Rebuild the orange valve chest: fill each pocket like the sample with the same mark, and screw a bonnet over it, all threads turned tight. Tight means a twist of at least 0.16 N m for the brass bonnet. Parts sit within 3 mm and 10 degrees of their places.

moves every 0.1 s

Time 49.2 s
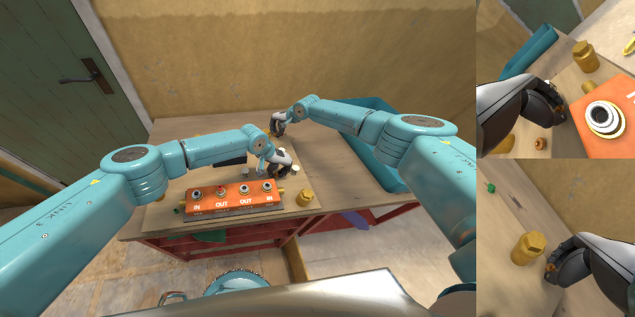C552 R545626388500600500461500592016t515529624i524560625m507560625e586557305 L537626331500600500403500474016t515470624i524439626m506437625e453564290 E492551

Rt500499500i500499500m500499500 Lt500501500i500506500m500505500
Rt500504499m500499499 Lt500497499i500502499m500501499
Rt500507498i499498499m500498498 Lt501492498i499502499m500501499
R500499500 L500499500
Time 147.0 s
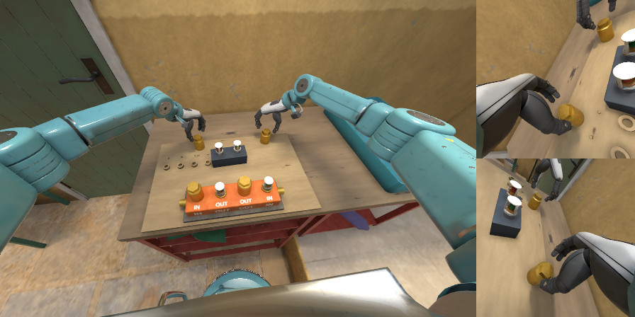C552 R531611380500600500413500550054t515512624i524581625m506581625e583555306 L458611371500600500460500408054t515487625i524419625m506419625e411552288 E492551

hold
R500500500500500500500
R500504500 L500504499
R501511500 L500511499
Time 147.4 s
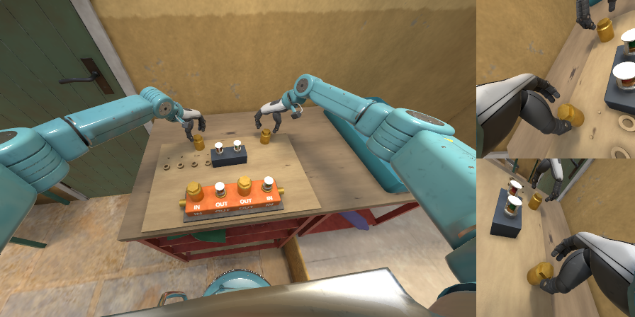C552 R531611380500600500413500550054t515512624i524581625m506581625e583555306 L458611371500600500460500408054t515487625i524419625m506419625e410552288 E492551

R500516500 L500517499
R500517501 L500517500
R500514500 L501514500
R500510500 L500509500
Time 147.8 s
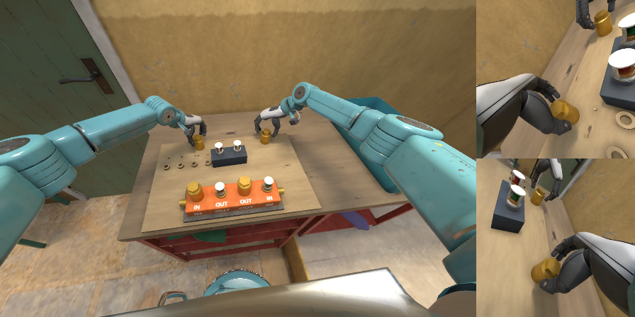C552 R531618380500600500413500550054t515512624i524581625m506581625e581559306 L458618370500600500460500408054t515487625i524419625m506419625e412556287 E492551

R500505500 L500505500
L500502500
hold
Rt500503500i500498500m500498500 L500500500t500498500i500502500m500502500
Rt500505500i500495500m500495500 Lt500495500i500505500m500505500
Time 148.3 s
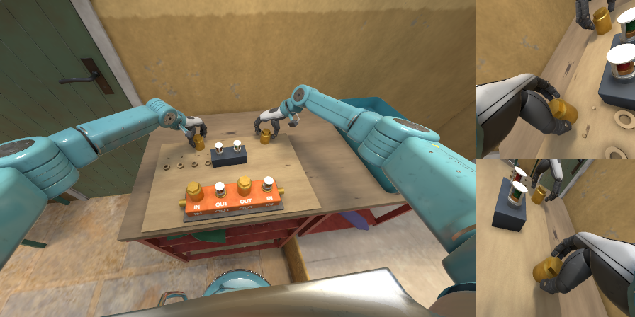C552 R531619380500600500413500550053t515513624i524581625m506581625e581559306 L458619370500600500460500408053t515487625i524419626m506419625e412556287 E492551

Rt500505500
Rt500504500i500495500m500495500 Lt500495500i500505500m500505500
Rt500504500i500495500m500495500 Lt500496500i500505500m500505500
Ri500495500m500495500 Lt500496500i500505500m500505500
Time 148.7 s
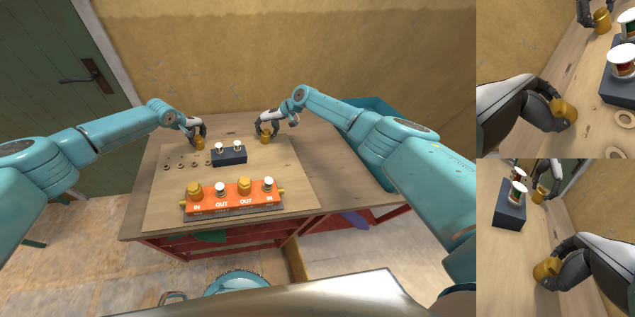C552 R531619380500600500413500550042t515518624i524574625m506574625e581559306 L458619370500600500460500408042t515482625i524425626m506425625e412556287 E492551

Rt500499500i500495500m500495500 Lt500501500i500505500m501500500
Rt500505499i500498499m500498499 Lt500497499i500501499m500501499
Rt501513498i499495499m500496499 Lt500489498i500504499m500505498
Rt501521496i499493498m500494497 Lt501482497i499506499m500508498
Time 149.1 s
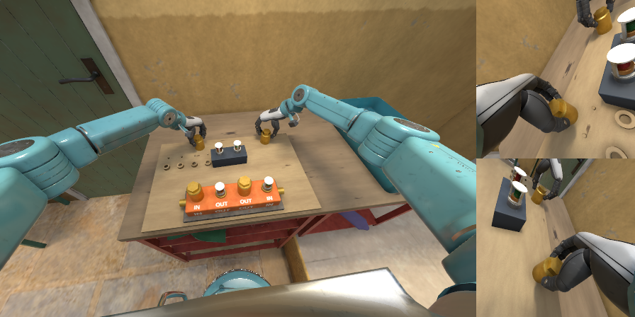C552 R531619380500600500413500550040t515518624i524572625m506572625e581559306 L458619370500600500460500408039t515481624i524427625m506427625e412556287 E492551

R500499500t501519497 Lt501486498m500506499
R500493500t501519496i499490498m500491497 L500497500i499507499m500507499e499495501
R500486499e506490501 L500493500t501487497
R499474495500496500500e511485500 L500487499t501485497m500508498
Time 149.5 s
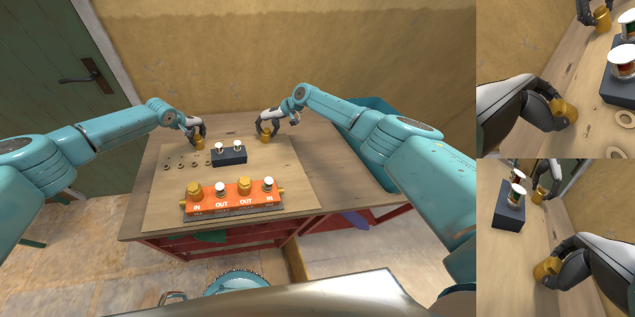C552 R532617380500600500413500550038t515520624i524573625m507573625e582558306 L458618370500600500460500408038t515480624i524428625m507427626e412555287 E492551

R498465488500492500500m499491498e515483499 L501481498t501483496i499508498m500509497
R498463480500488500500 L502477496t501482496i499509498
R497467473500484500500 L504475492m499510497
R497474470500481500500 L505476488500501500500
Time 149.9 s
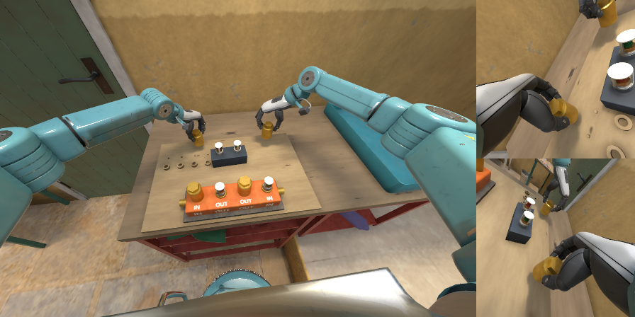C552 R531603372500600500406500535038t515520624i524573625m506572625e589551305 L459610368500600500460500408037t516480624i524428625m506427625e409551287 E492551

R497479470500481500500 L506479486
R497484470500481500500 L507481484500501500500
R497486469499481500500 L509483482500502499500
R496489469499481500500 L509484480
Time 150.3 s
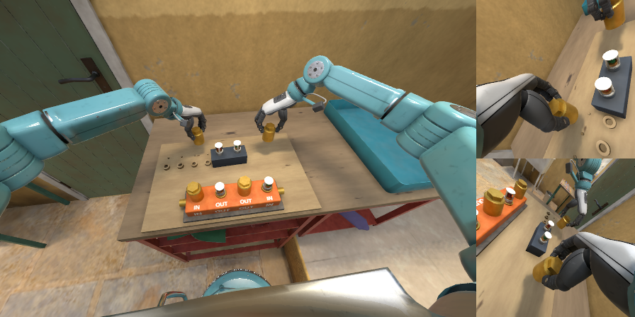C552 R529596359500600501400500508038t515520624i524573625m506572625e594550303 L462602362500600500458500409037t516480624i524428625m506427625e404547285 E492551

R496490470499482501500e507496497 L510486479499502500500e491490496
R497492470499482500500 L510488479e492490496
R498493470500481500500 L510489479500502500500e493492496
R497494470500481500500 L509490478
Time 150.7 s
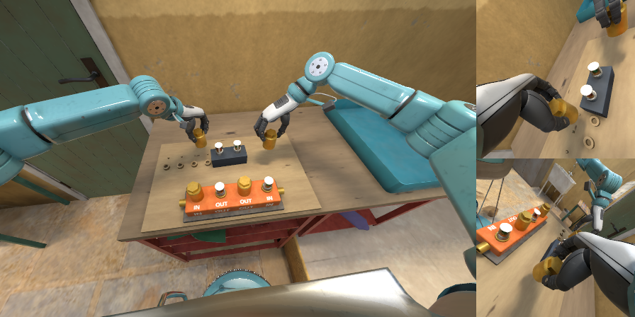C552 R528593347500600500402500480038t515520624i524573625m506572625e597549301 L466597353500600500456500410037t516480624i524428625m506427625e400544283 E492551

R496495470500481500500 L510490477500502500500
R496496470499482500500 L511491477
R497497470499482500500 L511492478499502500500
R497498470499481500500 L510493477499502500500
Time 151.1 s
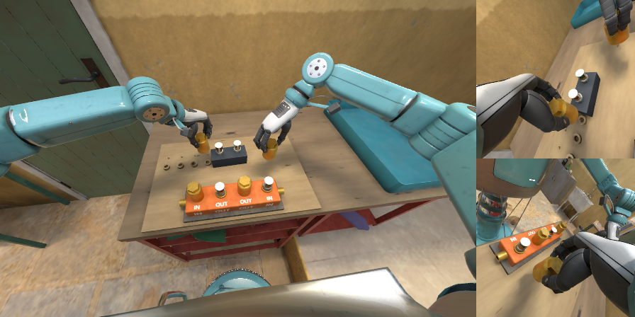C552 R527591334500600500411500455038t515520624i524573625m506572625e598549301 L470594344500600500454500411037t516480624i524428625m506427625e398542282 E492551

R497499470500481500500 L510494477500502500500
R497499470500482500500 L510496476500502500500
R497499470500482500500 L511496476500502500500
R497499472499483500500e498499502 L511497476e499496500
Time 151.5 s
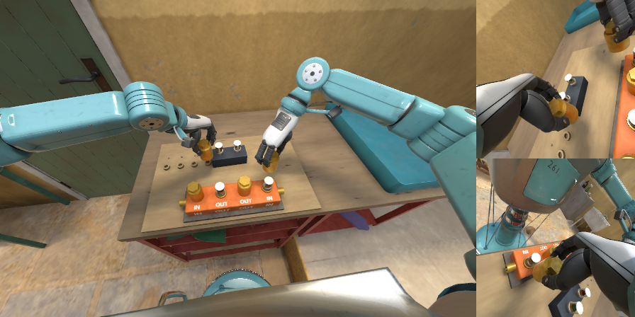C552 R525591321500600501426500432038t515520624i524573625m506572625e598551300 L475592334500600500451500413037t516480624i524428625m506427625e396542281 E492551

R497499475499484500500e497498502 L511497477500502500500e500496500
R498500482500488500500 L511498477499502500500e499498500
R499501488500491500500 L511497477499502500500e501499501
R500502494500481500500 L511499476500502500500e501500501
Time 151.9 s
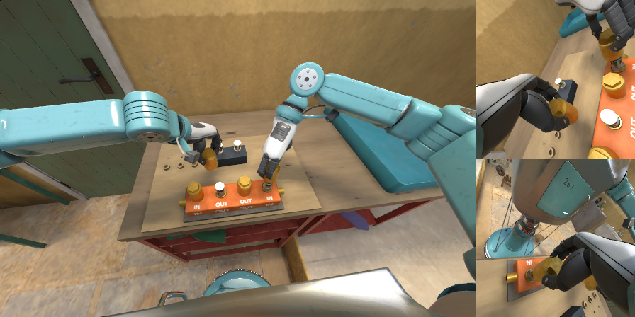C552 R525591313500600500440500420038t515520624i524573625m506572625e597550301 L479591324500600500449500414037t516480624i524428625m506427625e396541281 E492551

R499500498500466500500 L511499477500502500500e502500502
R499499500500458500500 L510500476499502500500e502500502
R499499500500456499500e466487515 L510499477500502500500e504500503
R500499500500456499500e468473514 L511498478500502500500e505500503
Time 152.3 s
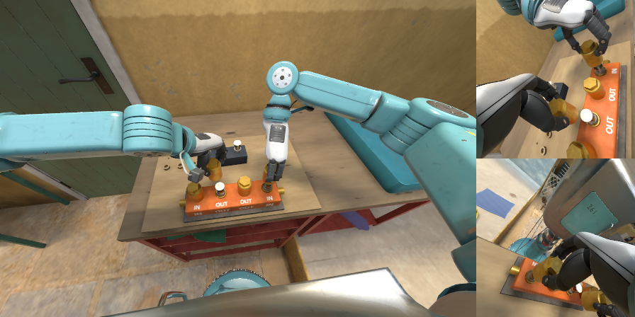C552 R524592313499600500492500400038t515520624i524573625m506572625e585549307 L484591314500600500447500415037t516480624i524428625m506427625e398541282 E492551

R500499500500457500500e471466511 L510499480e505501504
R500498500500466500500e478470507 L506500486500501500500e504501503
R500499500500477500500e485479504 L504502492e502501502
R500499500500489500500 L502502496
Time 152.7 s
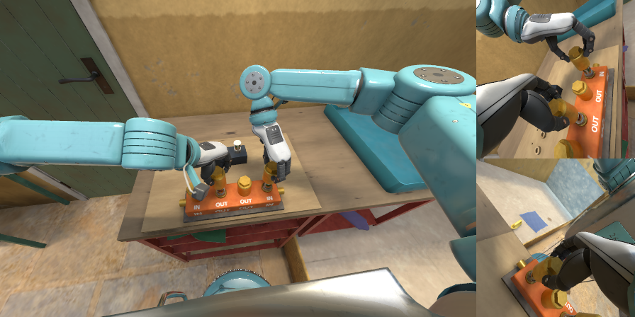C552 R524592313500600499540500409038t515520624i524573625m506572625e575537310 L487591308500600500445500416037t516480624i524428625m506427625e400542283 E492551

hold
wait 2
R500499499500500500500
R500500499
R500505499t501516497e499496500 L500505500t500483496m501509497
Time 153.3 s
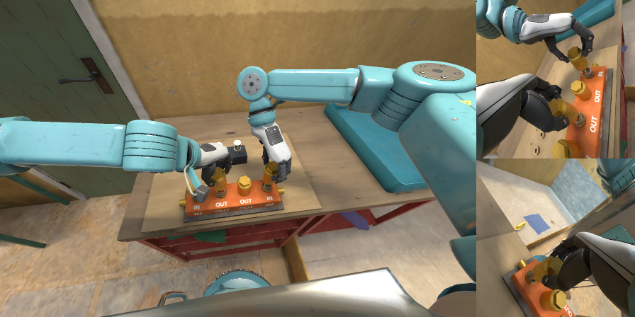C552 R524592313500600499543500410038t515520624i524573625m506572625e575536310 L487592307500600500445500416037t516480624i524428625m506427625e400542283 E492551

R499511498501500500500i498491499m500492498e498494500 L500511499501500501500t500484497
R499516498t501515497e498499500 L500517499t500485497i498508498m500508497
R500519499e497506501 L500519499501500501500
R501518500e498509501 L500518500
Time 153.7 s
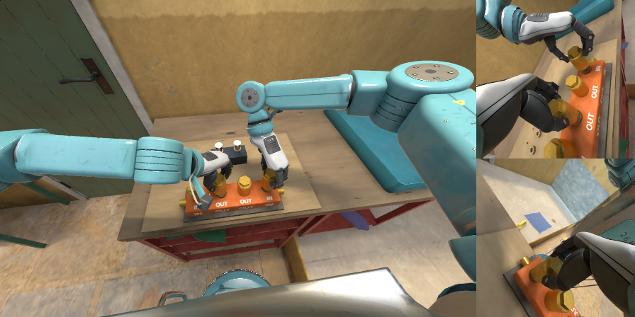C552 R524600312500600500543500410038t515520624i523573626m506572625e574536310 L487600307499600501445500416038t515480624i523428625m506427625e400546283 E492551

R500515500e500508500 L500515500
R500511500t501515497i500492498m500493498e499506500 L500511500i500507499
R500508500e499504500 L500507499
R500505500e499502500 L500504500t501485497
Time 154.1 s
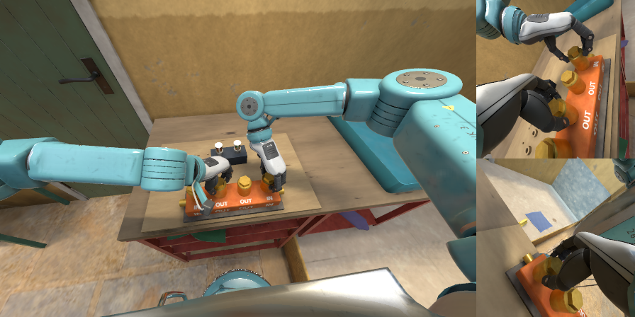C552 R524604312500600500543500410038t515520624i524573625m506572625e573539310 L487604307499600501445500416038t515480624i524428625m506427625e400549283 E492551

R500503500500502500500t501513498 L500503500500503500500t500486497m500507498
R500501500500518500500t501511498i499494499m500495498 L500502500500519500500t500488498i499506499m500506498
R500501500500536500500t501509498 L499501499500538500500t500490498i499505499m500505499
R500501500500541500500i499495499m500496499e528502493 L499501499500544500500e489469496
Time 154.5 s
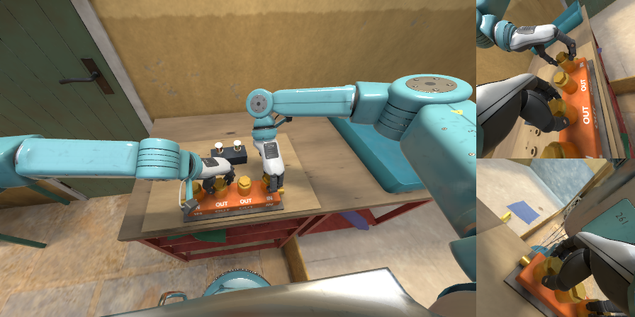C552 R524605312500600500511500401039t515519624i524573625m506572625e578541310 L487605307499600502419500441038t515480624i524428625m506427625e397547281 E492551

R500500500500536500500 L499501500500539500500t500491499i499505499e499460502
R500500500500532500500t501514498i499493499m500494499 L499500500499534500500t500489498e506464505
R500500500500531501500t501515498 L499500501500533500500t500488498i499506499m500506498
R500500500500531501500 L499501502500534500500
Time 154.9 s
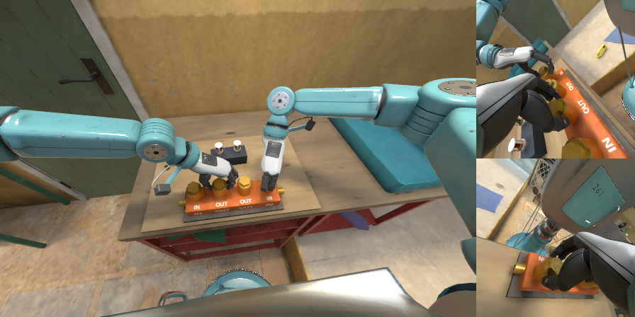C552 R524605312500600500464500407038t515519624i524572625m506572625e589541306 L487605307500600502401500487038t516480624i524428625m506427625e398534282 E492551

R500500500500532500500m500494498 L500500501500534500500
R500501500500535500500t502512498i499494499m500495498e526497487 L500500501500538500500i499507499
R500501500500542500500t502511498i499495499m500496499 L500501501500546500500t498487498
R500501500500548500500t501510498 L500501501500553500500e535516518
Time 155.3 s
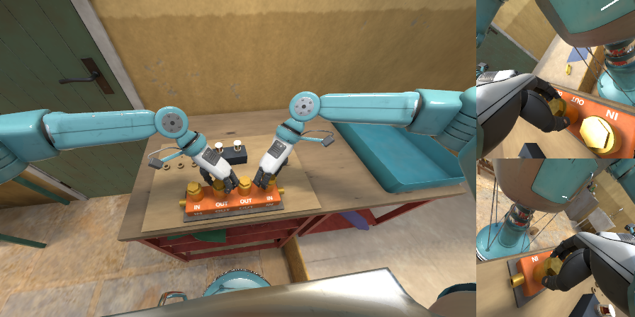C552 R524605312501600501420501440039t515519624i524572625m506572625e601540300 L487605307501600501411500545038t517480624i524428625m506427625e404542286 E492551

R500501500500551501500i499496499 L500500501500555500500
R500501500500549501500t502511498i499495499e525484480 L500500501500553500500
R500501500500543500500t502513498i499494499m500495499 L500500501500547500500t497489498i499507499
R500501500499538500500t503515498m500494499 L501500500500541501500e539499510
